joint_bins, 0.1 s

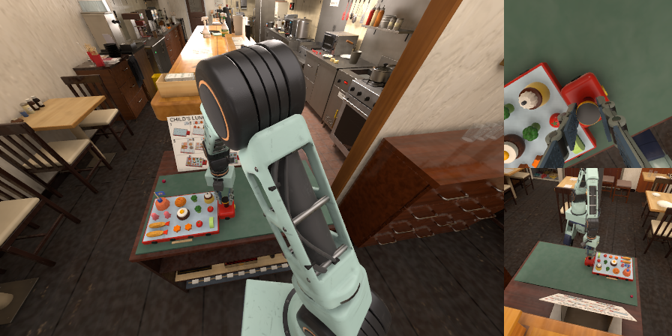R joints -48 33 -12 109 10 39 31, 398 289 99, 1 0 -100, -2 -100 0, 31. Torso joints 368. Base. Camera 1 142 707, 70 6 -71, 8 -100 0

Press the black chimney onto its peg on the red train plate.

128 128 128 128 128 128 128 0 128 128 128 128
